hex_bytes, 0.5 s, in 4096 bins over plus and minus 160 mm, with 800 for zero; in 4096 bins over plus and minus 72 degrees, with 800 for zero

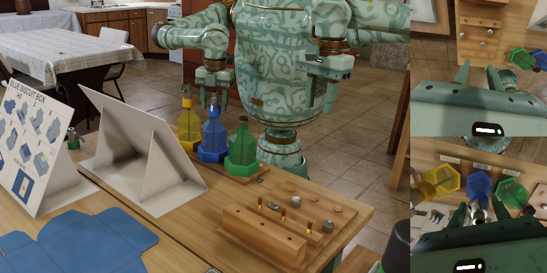R 31 395 1097, 0 100 0, 94 0 -35, 56. L 264 283 798, -2 100 0, -62 -1 78, 39. Base. Camera 590, 0 42 91, 100 -1 0

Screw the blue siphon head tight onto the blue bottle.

7FE80680C8008047FF964800800800800800800A58800800800
